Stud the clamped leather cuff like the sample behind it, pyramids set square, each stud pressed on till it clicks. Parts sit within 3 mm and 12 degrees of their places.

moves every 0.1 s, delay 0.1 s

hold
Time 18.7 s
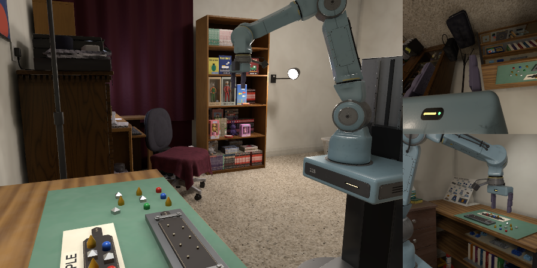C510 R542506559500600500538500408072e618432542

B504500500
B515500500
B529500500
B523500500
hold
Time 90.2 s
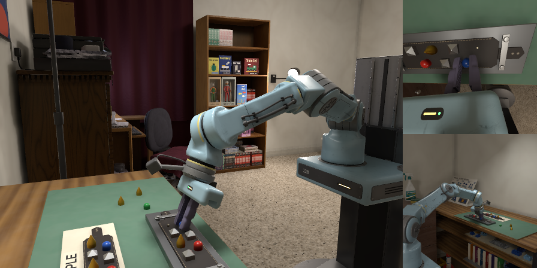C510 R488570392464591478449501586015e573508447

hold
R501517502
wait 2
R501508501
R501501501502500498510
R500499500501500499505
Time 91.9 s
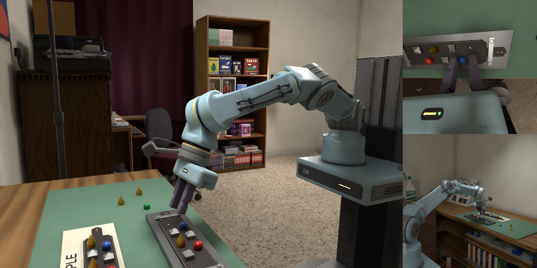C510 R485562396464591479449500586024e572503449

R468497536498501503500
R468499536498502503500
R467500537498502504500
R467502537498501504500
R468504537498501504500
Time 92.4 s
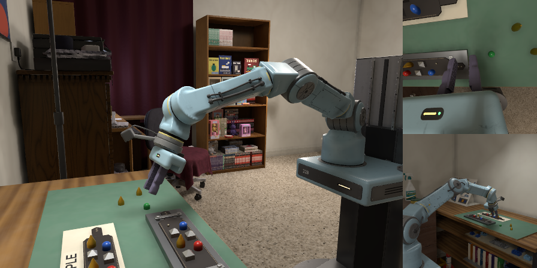C510 R467560416458588477451500587024e562499459

R470509535498501503500
R474512530498501503500
R479512524499501502500
R486509516
R493505508
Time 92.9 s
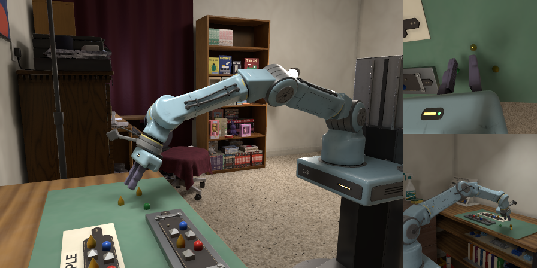C510 R452564434453585475453500588024e553503469

hold
hold
hold
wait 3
R493510497
R487520494
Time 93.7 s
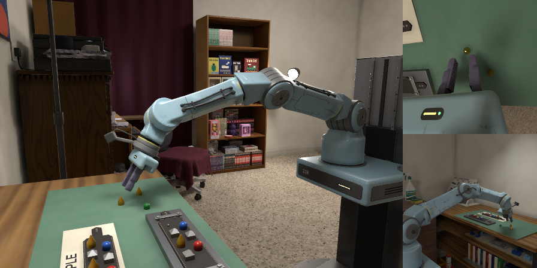C510 R450565436453585475453500588024e551505471

R488524495
R495517497
R498509499
R499504500
hold
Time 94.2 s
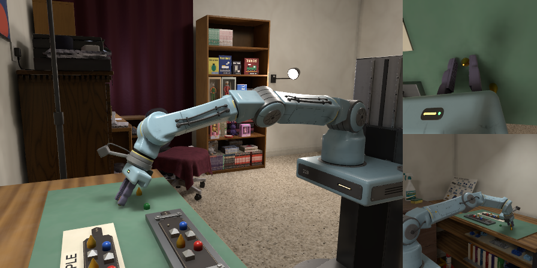C510 R446575433453585475453500588024e546519473

hold
hold
R500500500500500500476
hold
hold
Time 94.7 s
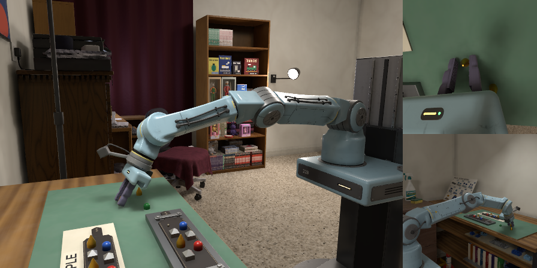C510 R446575434453585475453500588020e546519473

hold
hold
hold
hold
hold
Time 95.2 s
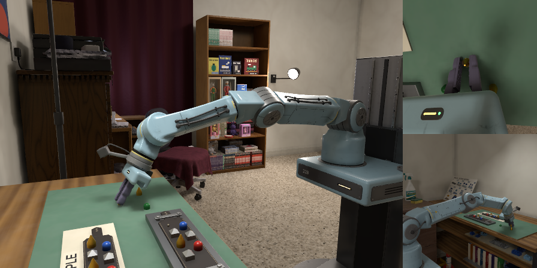C510 R446575434453585475453500588015e546519473

R502486498
R506473493
R517471481
R526480470500499500500
R533488461500498500500
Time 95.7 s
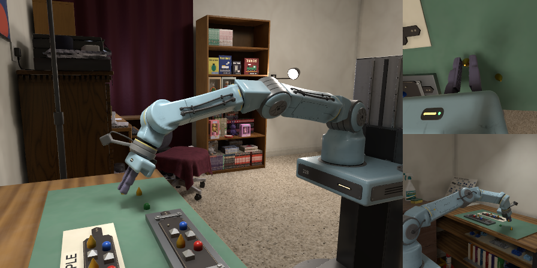C510 R451565428453585475453500588015e549512470

R535496460
R536500459500498500500
R536500459
R535502460500498500500e523495479
R532505463
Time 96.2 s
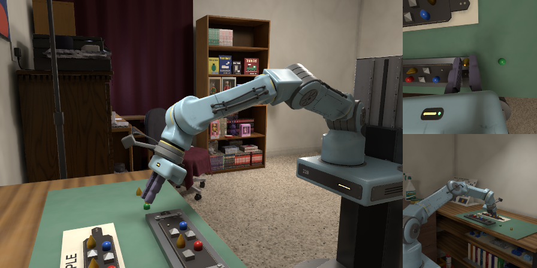C510 R470563406454585473450500587015e564504455

R526507471
R519509479
R509506490
R502502497
hold
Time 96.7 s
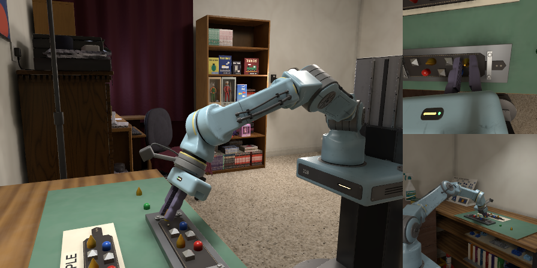C510 R480566394454585473449500586015e573505448

hold
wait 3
R500504500
R501508501
R500508501
R500505500
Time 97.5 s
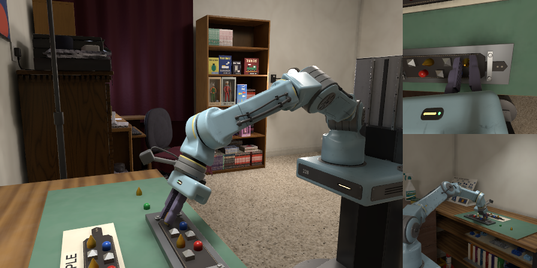C510 R480568394454585473449500586015e572505448

R500504500
R500504500
R500502500
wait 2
R500506501
R501510501
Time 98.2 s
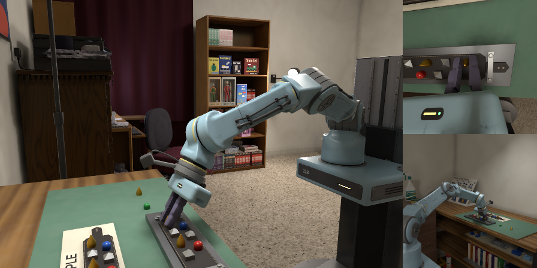C510 R480570394454584473449500586015e572506448

R501514501
R502518502
R502518502
hold
hold
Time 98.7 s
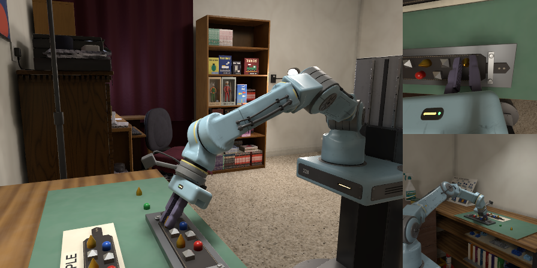C510 R480570394452583471449501586015e573506447

R501508501
R501501501502500498510
R501499501502500498505
R500499500
hold
R500499500
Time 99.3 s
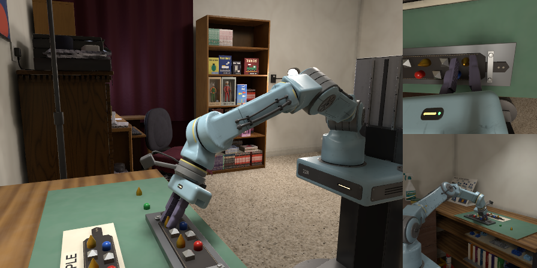C510 R481570394454585473449500586020e572507448

R500496501
R499492501
R500482501
R502472499500501501530
R510464494499504501500
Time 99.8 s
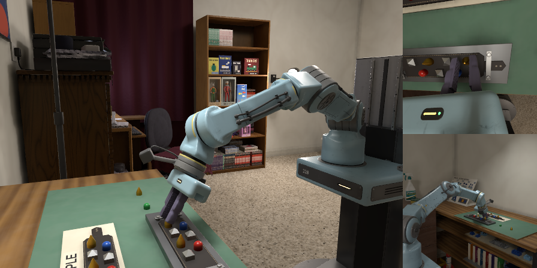C510 R480566395454585473449500586020e573504448

R518460489499507502500
R526463485499508502500
R529471483499508502500
R525479485500506501500
R519485488
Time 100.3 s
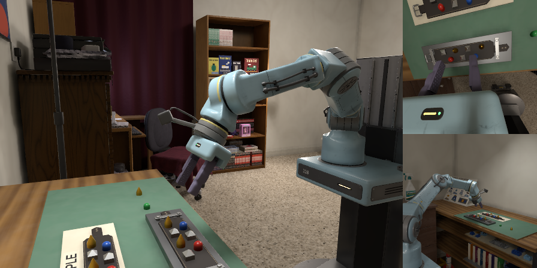C510 R491547389449583477459500591050e585494444

R510492494500501500500
hold
hold
R499501500
hold
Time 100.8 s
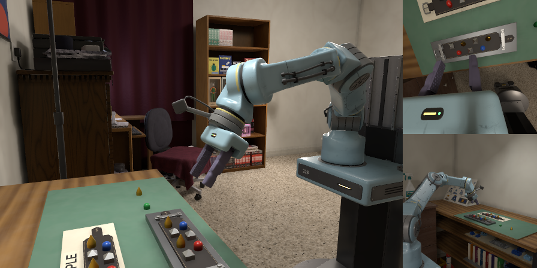C510 R496543386448583478462500592050e590492442

hold
hold
hold
hold
hold
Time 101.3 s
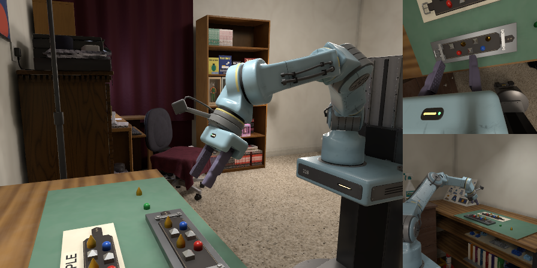C510 R496543385448583478462500592050e590492442

done
